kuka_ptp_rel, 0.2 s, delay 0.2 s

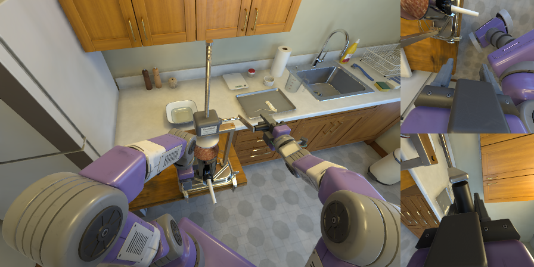R joints -41 36 -31 111 -47 -46 -61, 569 82 454, 68 72 -16, 11 11 99, 32. L joints 54 -21 43 141 -7 50 -53, 242 234 346, 0 -1 -100, -71 -71 1, 64. Torso joints 399. Camera 31 39 967, 53 33 -78, 53 -85 0

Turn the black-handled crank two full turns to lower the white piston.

R: PTP_REL {A1 2.48, A2 7.21, A3 1.36, A4 -2.03, A5 3.49, A6 -4.65, A7 -2.95}
R: GRIP(24.0)
L: PTP_REL {A1 -0.16, A2 -0.27, A3 -0.13, A4 0.13, A5 0.17, A6 0.05, A7 -0.13}
